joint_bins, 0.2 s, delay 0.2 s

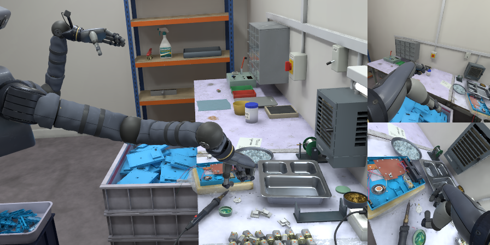R joints 63 24 78 68 -23 -90 -71, 473 -689 805, 0 1 -100, 98 -21 0, 16, tips 16 25 106, 17 67 106, 6 44 73, -10 40 66, -22 39 59. L joints 66 15 -21 113 50 -88 66, 538 6 1171, 15 -78 -61, -96 5 -29, 96, tips 15 12 123, 21 -106 124, 4 -106 125, -13 -107 122, -28 -104 102. Torso joints 582. Camera -314 -1327 1369, 64 70 -33, 72 -69 -7

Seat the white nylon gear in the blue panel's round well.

121 127 133 124 133 135 126 52 128 128 128 128 128 128 128 128 128 128 128 128 128 128 128 128 128 128 128 128 128 128 255 128 128 128 128 128 128 128 128 128 128 128 128 128 128 128 128
